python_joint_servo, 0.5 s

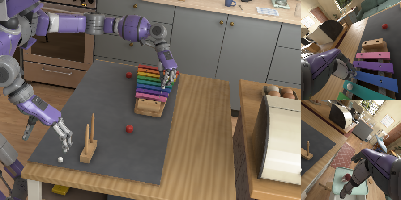R joints 20 70 47 120 78 -98 15, 388 -434 1097, 0 0 -100, 100 0 0, 96, tips 15 -12 123, 21 106 124, 4 106 125, -13 107 122. L joints 106 49 -73 57 104 -66 -46, 640 317 961, 0 0 -100, -67 74 0, 0, tips 15 -40 125, 24 -53 126, 6 -55 126, -10 -40 66. Torso joints 419. Base. Camera 723 -1346 1767, -7 88 -48, 98 14 12
right.servo_j([0.353, 1.224, 0.817, 2.089, 1.364, -1.710, 0.256])
right.gripper.move(0.096)
right.move_thumb(0.015, -0.012, 0.123)
right.move_index(0.021, 0.106, 0.124)
right.move_middle(0.004, 0.106, 0.125)
right.move_ring(-0.013, 0.107, 0.122)
left.servo_j([1.845, 0.852, -1.266, 0.996, 1.819, -1.151, -0.797])
left.gripper.move(0.000)
left.move_thumb(0.015, -0.040, 0.125)
left.move_index(0.024, -0.053, 0.126)
left.move_middle(0.006, -0.055, 0.126)
left.move_ring(-0.010, -0.040, 0.066)
torso.move(0.419)
base.move(0.000, 0.000, 0.000)

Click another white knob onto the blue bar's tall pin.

right.servo_j([0.354, 1.236, 0.803, 2.085, 1.366, -1.699, 0.263])
left.servo_j([1.796, 0.825, -1.255, 0.939, 1.823, -1.124, -0.850])
left.move_thumb(0.016, -0.052, 0.121)
left.move_index(0.022, -0.045, 0.124)
left.move_middle(0.006, -0.049, 0.123)
left.move_ring(-0.010, -0.040, 0.064)
